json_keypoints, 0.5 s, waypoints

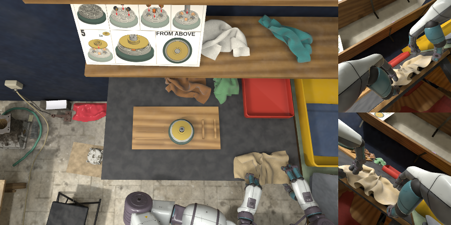R 560 -161 36, 46 17 -87, 82 28 49, 64, tips 21 16 153, 30 100 155, 6 100 154. L 506 2 26, 54 -4 -84, -84 6 -55, 14, tips 21 -39 153, 30 -74 154, 6 -74 154. Base. Camera 458 383 1209, 25 5 -97, 19 -98 0
{"right": {"points": [504.0, -181.9, 140.8, 525.0, -173.2, 15.7, 594.1, -149.3, 57.2], "thumb": [21.4, 16.0, 153.3], "index": [29.9, 100.4, 154.5], "middle": [5.5, 100.5, 154.3]}, "left": {"points": [440.2, 7.0, 126.9, 491.2, 3.2, 17.0, 519.9, 1.2, 35.8], "thumb": [21.4, -39.2, 152.7], "index": [29.5, -73.8, 154.4], "middle": [5.9, -74.1, 154.4]}, "base": [0.0, 0.0, 0.000]}

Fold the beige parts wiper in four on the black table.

{"right": {"points": [503.9, -182.0, 142.4, 524.7, -173.3, 17.2, 594.0, -149.3, 58.9], "thumb": [21.5, 15.9, 153.3], "index": [29.9, 100.8, 154.5], "middle": [5.6, 100.6, 154.3]}, "left": {"points": [435.7, 7.9, 124.0, 492.4, 3.6, 17.8, 509.8, 2.5, 29.1], "thumb": [21.6, -44.6, 152.8], "index": [29.5, -65.2, 154.5], "middle": [5.9, -64.4, 154.5]}, "base": [-0.2, 0.0, 0.000]}
